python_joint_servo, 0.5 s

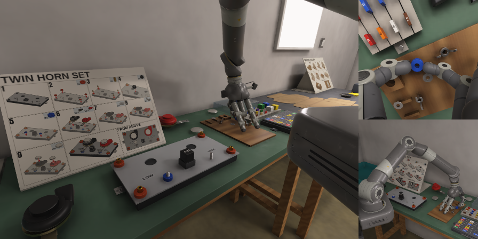R joints -36 59 -43 90 20 55 149, 662 18 24, 0 -20 -98, -100 -2 0, 19, tips 0 -24 158, 30 117 163, 0 18 160, -30 121 160. Torso joints 760. Camera -110 383 327, 93 -10 -36, -11 -99 0
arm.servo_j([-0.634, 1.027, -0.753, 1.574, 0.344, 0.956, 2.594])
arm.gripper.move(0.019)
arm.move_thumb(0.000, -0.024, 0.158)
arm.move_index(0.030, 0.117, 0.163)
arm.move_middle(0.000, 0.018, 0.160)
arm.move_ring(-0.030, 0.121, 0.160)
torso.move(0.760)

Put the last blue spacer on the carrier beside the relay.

arm.servo_j([-0.850, 0.783, -0.773, 1.888, 0.284, 0.799, 2.512])
arm.gripper.move(0.004)
arm.move_thumb(0.000, -0.021, 0.157)
arm.move_index(0.030, 0.114, 0.166)
arm.move_middle(0.000, 0.014, 0.159)
arm.move_ring(-0.030, 0.107, 0.170)
